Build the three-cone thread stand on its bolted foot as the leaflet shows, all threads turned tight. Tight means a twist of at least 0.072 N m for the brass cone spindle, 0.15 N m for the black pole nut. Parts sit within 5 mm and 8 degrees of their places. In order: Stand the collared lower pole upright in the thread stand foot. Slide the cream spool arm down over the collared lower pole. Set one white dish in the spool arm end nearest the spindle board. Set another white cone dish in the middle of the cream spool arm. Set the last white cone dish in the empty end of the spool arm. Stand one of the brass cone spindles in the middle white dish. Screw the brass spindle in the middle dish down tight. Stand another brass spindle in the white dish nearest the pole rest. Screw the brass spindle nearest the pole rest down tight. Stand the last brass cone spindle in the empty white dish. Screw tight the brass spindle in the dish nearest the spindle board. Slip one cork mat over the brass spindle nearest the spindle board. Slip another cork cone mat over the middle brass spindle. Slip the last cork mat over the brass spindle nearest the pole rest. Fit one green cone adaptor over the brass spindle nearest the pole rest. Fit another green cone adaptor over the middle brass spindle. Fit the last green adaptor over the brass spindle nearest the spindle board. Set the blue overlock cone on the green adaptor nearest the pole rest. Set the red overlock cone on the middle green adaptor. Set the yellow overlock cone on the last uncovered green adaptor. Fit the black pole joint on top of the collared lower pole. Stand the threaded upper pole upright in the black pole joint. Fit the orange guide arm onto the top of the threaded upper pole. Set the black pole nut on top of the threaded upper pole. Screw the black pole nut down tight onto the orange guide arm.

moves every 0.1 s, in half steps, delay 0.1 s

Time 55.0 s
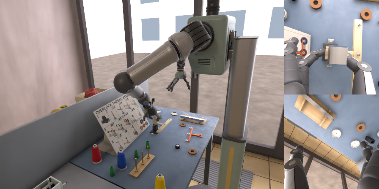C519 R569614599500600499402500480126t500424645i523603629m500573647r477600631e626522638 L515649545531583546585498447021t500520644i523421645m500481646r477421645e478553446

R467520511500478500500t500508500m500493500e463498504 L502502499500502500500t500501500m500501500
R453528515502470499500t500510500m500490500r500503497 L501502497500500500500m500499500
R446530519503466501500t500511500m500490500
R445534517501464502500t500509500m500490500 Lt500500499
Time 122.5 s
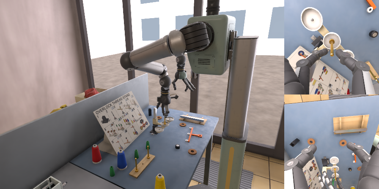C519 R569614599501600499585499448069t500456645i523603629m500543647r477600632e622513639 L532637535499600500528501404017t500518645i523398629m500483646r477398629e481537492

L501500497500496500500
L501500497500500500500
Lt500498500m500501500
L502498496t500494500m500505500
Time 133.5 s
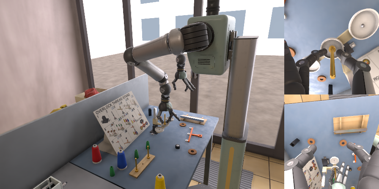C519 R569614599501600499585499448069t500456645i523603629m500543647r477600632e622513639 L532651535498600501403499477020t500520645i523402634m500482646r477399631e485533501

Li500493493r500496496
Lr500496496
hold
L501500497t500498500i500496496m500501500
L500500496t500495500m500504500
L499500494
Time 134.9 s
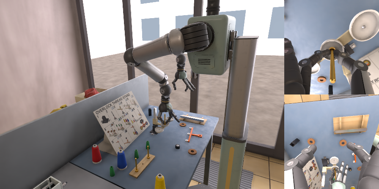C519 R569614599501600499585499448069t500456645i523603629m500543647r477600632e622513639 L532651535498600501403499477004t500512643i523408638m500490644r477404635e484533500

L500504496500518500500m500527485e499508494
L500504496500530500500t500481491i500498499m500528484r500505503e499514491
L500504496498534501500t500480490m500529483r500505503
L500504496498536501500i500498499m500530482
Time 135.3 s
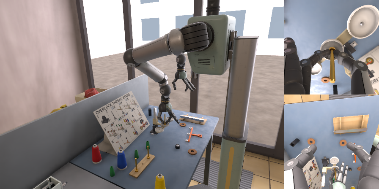C519 R569614599501600499585499448069t500456645i523603629m500543647r477600632e622513639 L532651535499600501401499489004t500512643i523412641m500490644r477411640e484534499

L500504496500536500500t500480490r500504502
L500504496500536500500e500508496
L500504496498536501500i500501500r500503502e500514493
L500504496499532503500r500504502
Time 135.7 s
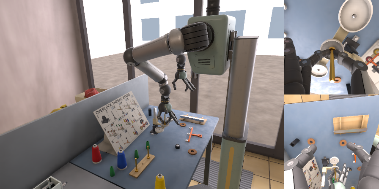C519 R569614599501600499585499448069t500456645i523603629m500543647r477600632e622513639 L532651535499600501401499515003t500512643i523411640m500490644r477417643e484533500

L500504496499522503500
L500504496500516500500r500501500
L501504497500514500500r500501500
L501504497499512503500
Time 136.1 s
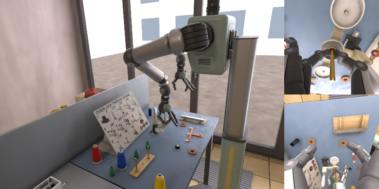C519 R569614599501600499585499448069t500456645i523603629m500543647r477600632e622513639 L532651534499600501405499532003t500512643i523416643m500491644r477420645e484533500

L501498497500496500500r500503501
hold
L501500497
hold
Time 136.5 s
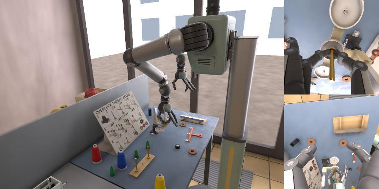C519 R569614599501600499585499448069t500456645i523603629m500543647r477600632e622513639 L532651534500600501405500533003t500512643i523416643m500491644r477422645e484533499

L501500497501500502500
hold
L501500497501508502500
L501500497500524500500
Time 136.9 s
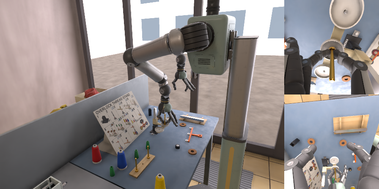C519 R569614599501600499585499448069t500456645i523603629m500543647r477600632e622513639 L532651534500600501406499533003t500512643i523416643m500491644r477423645e484533499

L501500497498534501500e501508497
L501500497499536503500
L501500497501532502500
L501498497500494500500
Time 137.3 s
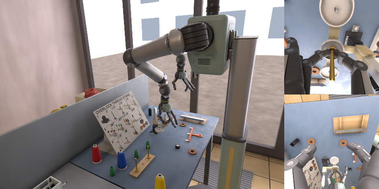C519 R569614599501600499585499448069t500456645i523603629m500543647r477600632e622513639 L532651534500600501416499554003t500512643i523416643m500491644r477423645e484534499

hold
hold
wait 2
Lt500484492i500496497m500523487
Lt500494498i500498499m500508497
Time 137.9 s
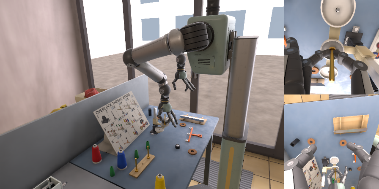C519 R569614599501600499585499448069t500456645i523603629m500543647r477600632e622513639 L532651534500600500413500549003t500512643i523417643m500491645r477423645e483534498

Lt500501500i500499500m500499500
hold
Lt500501500m500499500
L502494499t500501500m500498500
L502468499t500502500i500497498m500497500r500495498
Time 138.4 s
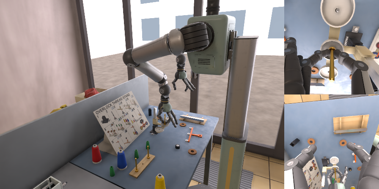C519 R569614599501600499585499448069t500456645i523603629m500543647r477600632e622513639 L532651534500600501413500549006t500514644i523416643m500490645r477423645e484534499

L503436498
L502412496r500496498e484438501
L499402494500498500500t500502500i500491494m500498501r500489493e481428495
L488424472500488500500t500502501i500489492m500498502r500486492
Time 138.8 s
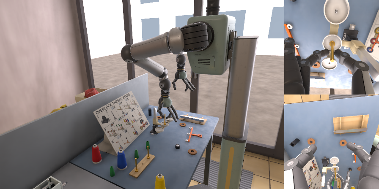C519 R569614599501600499585499448069t500456645i523603629m500543647r477600632e622513639 L532639534500600501413499549010t500515644i523414642m500487645r477418643e481526499

L476458446500476500500t500502501i500488491m500497502r500487491
L467492427499470498500t500502501m500498501r500489492
L462516415499466498500i500494495
L460526412500462500500i500496496m500499500r500492493
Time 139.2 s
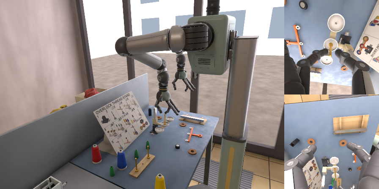C519 R569614599501600499585499448069t500456645i523603629m500543647r477600632e622513639 L527629525500600501407500536015t500517645i523402633m500485647r477404635e475519489

L461526414500462500500e473512411
L463524417500464500500r500496496e479514405
L462524415500464500500r500497497e483528381
L463526413500464500500r500497497e492532369
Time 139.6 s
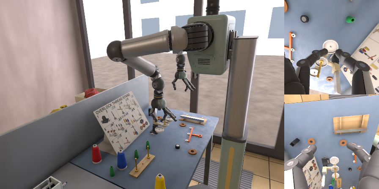C519 R569614599501600499585499448069t500456645i523603629m500543647r477600632e622513639 L518634507500600501400500508016t500518645i523398630m500484647r477400631e468522468

L460526412500464500500e504532361
L461524414499464498500e514520369
L461524414499464498500e522508379
L463524417500464500500r500496496e532508377
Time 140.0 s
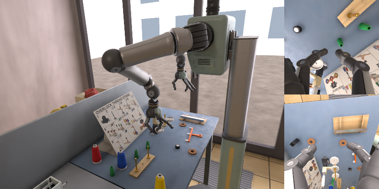C519 R569614599501600499585499448069t500456645i523603629m500543647r477600632e622513639 L510640489501600500402501481016t500518645i523398629m500484647r477400632e469529439

L464524419500466500500e538506387
L469518430500472500500
L477514448500480500500
L489508471498488501500
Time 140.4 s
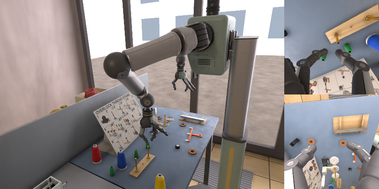C519 R569614599501600500585499448069t500456645i523603629m500543647r477600632e622513639 L502645472502600500410502457016t500518645i523398629m500484647r477400631e476529415

L498502492
L501498502501500502500
hold
hold
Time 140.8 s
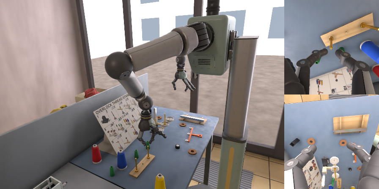C519 R569614599501600500585499448069t500456645i523603629m500543647r477600632e622513639 L500646469501600500412501452016t500518645i523398629m500484647r477400631e478529412

hold
hold
L502516499t500503500m500497500
L504532500
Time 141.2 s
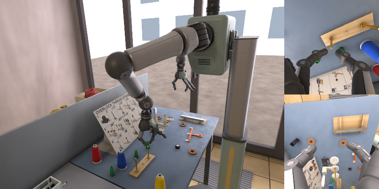C519 R569614599501600500585499448069t500456645i523603629m500543647r477600632e622513639 L500646469501600501412501452016t500518645i523398629m500484647r477400631e478529411

L504536500
L502532499m500499500
L501518497
hold
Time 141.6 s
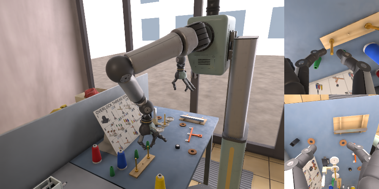C519 R569614599501600500585499448069t500456645i523603629m500543647r477600632e622513639 L501653469501600500412501452022t500520645i523398629m500481647r477400631e478533414

hold
hold
hold
hold
L501500502
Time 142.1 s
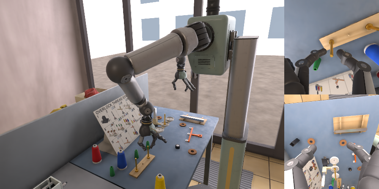C519 R569614599501600500585499448069t500456645i523603629m500543647r477600632e622513639 L501654469501600501412501452022t500521645i523398629m500481647r477400631e478533414

hold
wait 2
Lt500497500m500504500r500497498
Lt500495500m500505500
Lm500505500
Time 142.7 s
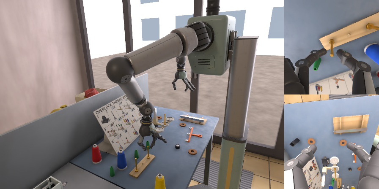C519 R569614599501600500585499448069t500456645i523603629m500543647r477600632e622513639 L501654469501600501412501452021t500520645i523398629m500481647r477400631e478533414

Lt500495500m500505500
Lt500495500m500505500
Lt500495500m500505500
Lt500495500m500505500
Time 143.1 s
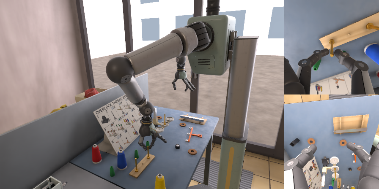C519 R569614599501600500585499448069t500456645i523603629m500543647r477600632e622513639 L501654469501600501412501452009t500515645i523398629m500488647r477398629e478533414

Lt500497500m500506500
Lt500495498i500501501m500509496r500502501
Lt500489494i500503503m500518490r500506505
Lt500483491i500506505m500525485r500506505
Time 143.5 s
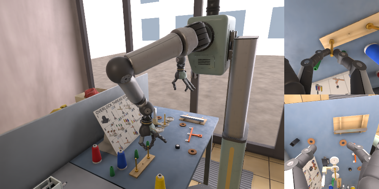C519 R569614599501600500585499448069t500456645i523603629m500543647r477600632e622513639 L501654469501600501412501452004t500512645i523398629m500490648r477398630e478533414

Lt500484492i500506505r500506505
L502482499t500484492i500506505m500524487r500506505
L503452501i500506505r500507505
L511428510500496500500i500507505r500507504e493464493
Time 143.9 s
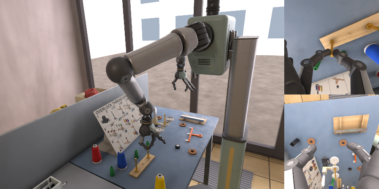C519 R569614599501600500585499448069t500456645i523603629m500543647r477600632e622513639 L501652469501600501412501452002t500511644i523404634m500492646r477405635e478532414

L523416521500488500500i500507504r500507504e487466510
L539428540500480500500i500507504r500507504e478484537
L555454555500472500500i500507504r500507504e469508575
L563476564500466500500i500507504r500507504e468524604
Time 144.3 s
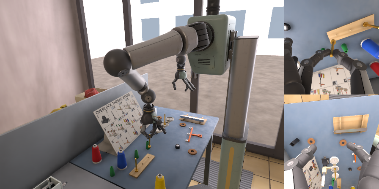C519 R569614599501600500585499448069t500456645i523603629m500543647r477600632e622513639 L505637474501600501416501445001t500511644i523412640m500492646r477413641e476526415

L565488568500464500500i500507504r500506503e472530618
L566492570500464500500
L564492569500464500500
L561492568500464500500e502526628
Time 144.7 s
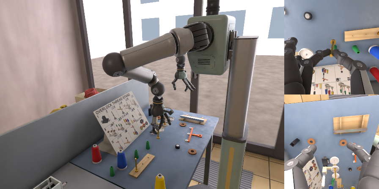C519 R569614599501600500585499448069t500456645i523603629m500543647r477600632e622513639 L519633488500600501433501426001t500511644i523420644m500492646r477421644e470533440

L557492573500462500500e506502640
L549490576502462499500e513476640
L543490577502464499500e522474623
L538492580500464500500e528484607
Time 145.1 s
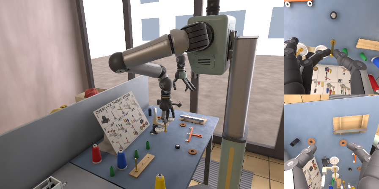C519 R569614599501600500585499448069t500456645i523603629m500543647r477600632e622513639 L531631504500600501455501410001t500511644i523421645m500492646r477421645e471534469

L533490581500464500500e532478598
L527490582503464501500e533478583
L522490585503464501500e532488567
L519492587502464499500e535482565
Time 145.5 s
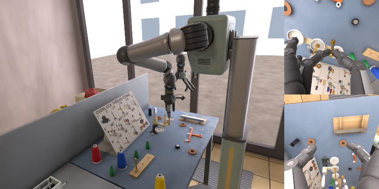C519 R569614599501600499585499448069t500456645i523603629m500543647r477600632e622513639 L537630522499600501481501402001t500511644i523421645m500492646r477421645e478529492

L516492587502464499500e541476566
L514490588501464502500e541486559
L513492586502466499500e538498547
L511506568502472499500e534510536
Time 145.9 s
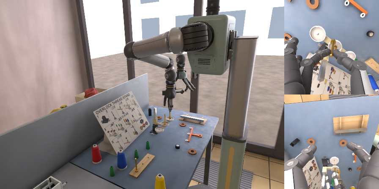C519 R569614599501600500585499448069t500456645i523603629m500543647r477600632e622513639 L541628542498600501508501400001t500511644i523421645m500492646r477421645e486526506

L506526541501482502500e529524524
L503530517501492502500
L500516504
hold
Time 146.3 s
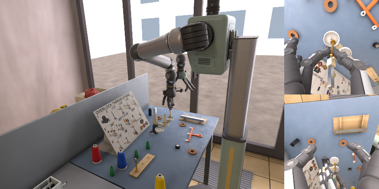C519 R569614599501600499585499448069t500456645i523603629m500543647r477600632e622513639 L543633553498600500523501403001t500511644i523421645m500492646r477421645e492529511

hold
hold
hold
hold
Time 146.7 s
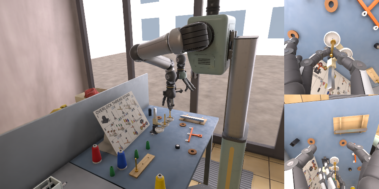C519 R569614599501600499585499448069t500456645i523603629m500543647r477600632e622513639 L543633553498600501523501403001t500511644i523421645m500492646r477421645e492530511

hold
L501498494
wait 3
L501500497503500501500
L500504496508500502500
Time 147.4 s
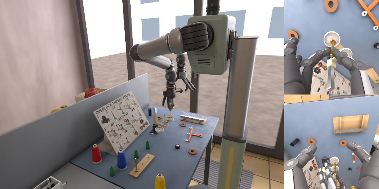C519 R569614599501600499585499448069t500456645i523603629m500543647r477600632e622513639 L543633553498600501523501403001t500511644i523421645m500492646r477421645e492530511

L500506496510500501500
L500506496510500501500
L501508494
L501508494503500501500
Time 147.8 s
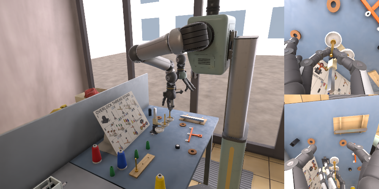C519 R569614599501600499585499448069t500456645i523603629m500543647r477600632e622513639 L543634553497600507523507403001t500511644i523421645m500492646r477421645e491531509

L501508497
L499508498
L501506497
L501502497
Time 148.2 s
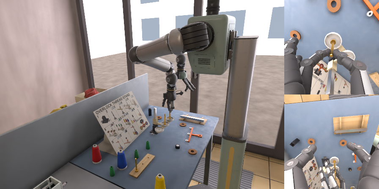C519 R569614599501600499585499448069t500456645i523603629m500543647r477600632e622513639 L543637552497600508523508403001t500511644i523421645m500492646r477421645e491532508

hold
hold
L501498497497500499500t500486494r500501500
L501498497492500498500m500523488
L501498497491500496500t500487495m500522489
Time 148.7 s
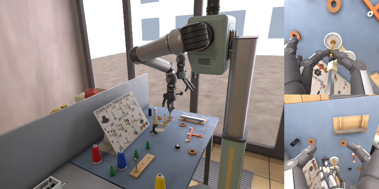C519 R569614599501600499585499448069t500456645i523603629m500543647r477600632e622513639 L543637553497600507523508403001t500511644i523421645m500491646r477422645e491532509

L501498497492506498500m500521489
L501500497496542500500t500488495
L501500497497580502500m500520490e511470521
L501498497498598501500
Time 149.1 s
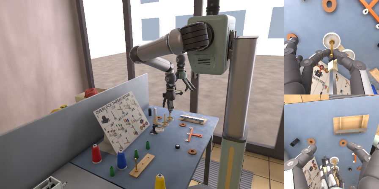C519 R569614599501600499585499448069t500456645i523603629m500543647r477600632e622513639 L543637553499600502510502401002t500511645i523421645m500491646r477422645e492531510

L501498497498600501500
L502500496498600501500e504490507
L502500496499600503500e502496503
L500498496499600503500e500500500
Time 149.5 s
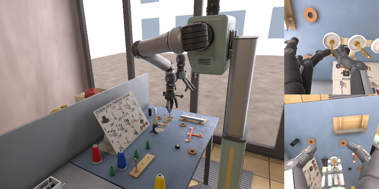C519 R569614599501600499585499448069t500456645i523603629m500543647r477600632e622513639 L543637552499600501440500420002t500511645i523421645m500491646r477422645e494526514

L500498496498600501500
L501500497498600501500e500500500
L501500497499602503500e502510499
L501500494498600501500e499504498
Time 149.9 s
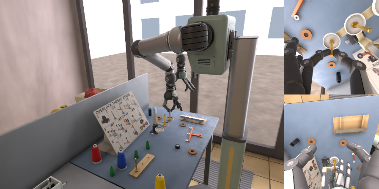C519 R569614599501600499585499448069t500456645i523603629m500543647r477600632e622513639 L543637552499600501402499482002t500511645i523421645m500491646r477422645e494525514

L500498496498600501500e500500500
L500498496499602503500e501498502
L500500496499600503500e499502498
L501500497499600503500e501498502
